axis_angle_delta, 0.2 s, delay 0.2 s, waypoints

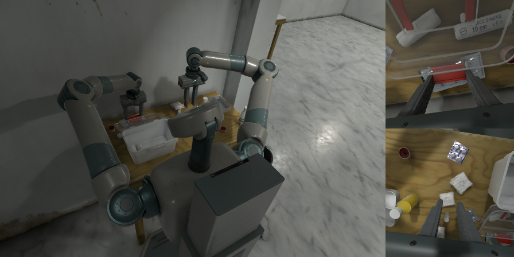R 518 -248 167, 0 0 -100, 1 100 0, 31. L 698 -1 27, 17 0 -99, 1 100 0, 70. Base. Camera -324 303 903, 61 -43 -67, -51 -86 9

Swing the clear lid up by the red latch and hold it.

right position: 0.0 0.0 0.0; rotation: -0.13 0.00 -0.99 0.9; gripper: 5.2
left position: 1.5 -0.1 3.4; rotation: 0.56 -0.71 0.42 0.6; gripper: 6.7
base: -0.1 -0.1 -0.1
